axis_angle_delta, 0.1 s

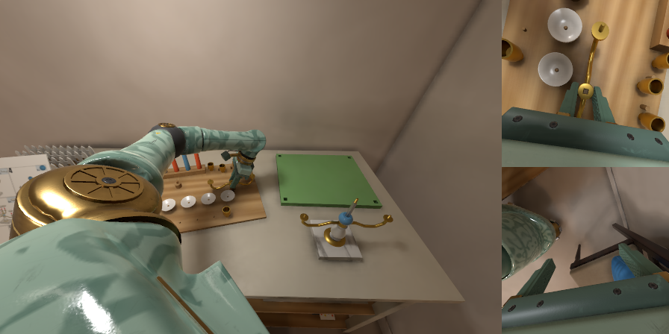R 304 -399 771, 0 0 -100, 58 -82 0, 110. L 397 517 847, -38 20 -90, 48 88 0, 25. Base. Head 50 41. Camera 118 65 1390, 48 58 -66, 77 -64 0

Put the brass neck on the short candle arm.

right position: 0.0 0.0 0.0
left position: 0.0 -0.1 2.3; gripper: 1.6
base: 0.0 0.0 0.0
